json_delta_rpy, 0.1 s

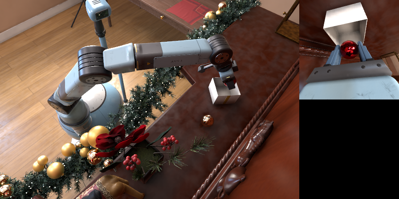R 221 832 117, -2 50 -86, -100 -3 0, 52. Camera 729 466 808, -52 1 -86, 2 100 0

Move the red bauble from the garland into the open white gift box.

{"arm": {"position": {"x": 0.1, "y": -0.4, "z": -16.2}, "rotation": {"roll": -0.5, "pitch": -0.1, "yaw": 0.0}, "grip": 0.49}}
